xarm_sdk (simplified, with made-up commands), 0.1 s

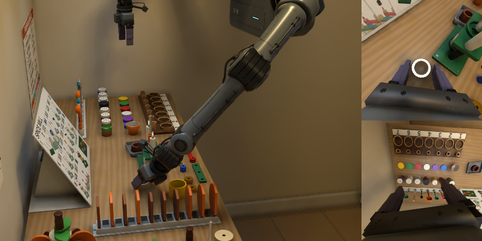R 361 -535 344, 0 0 -100, 0 100 0, 94. L 532 120 27, 19 -64 -74, -96 -28 0, 57. Base. Camera 1014 1463 868, -38 -83 -40, -91 41 1
right.set_servo_cartesian([360.8, -534.5, 344.3, -180.0, 0.0, 180.0])
right.set_gripper_position(850)
left.set_servo_cartesian([531.5, 120.4, 26.8, -179.9, -42.2, -73.6])
left.set_gripper_position(515)
base.move(0.0, 0.0, 0.0)

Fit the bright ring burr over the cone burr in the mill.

right.set_servo_cartesian([360.9, -534.3, 344.2, -180.0, 0.0, 180.0])
left.set_servo_cartesian([532.4, 120.8, 24.8, -179.8, -42.2, -73.6])
base.move(0.0, 0.1, 0.0)
